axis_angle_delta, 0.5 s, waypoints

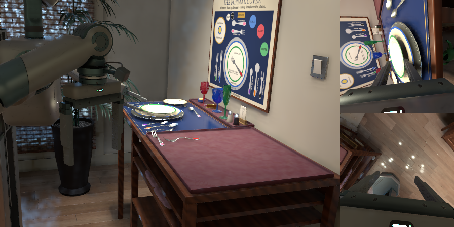R 274 -550 222, 0 0 -100, -77 -64 0, 128. L 502 564 64, 92 7 -39, -39 -3 -92, 51. Base. Camera 305 -1357 532, 17 95 -26, 98 -17 4

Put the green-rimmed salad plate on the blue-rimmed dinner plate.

right position: 0.0 -0.1 0.0
left position: -3.6 -0.4 0.5; rotation: 0.43 -0.90 -0.09 0.3; gripper: 5.1
base: 0.0 0.0 0.0
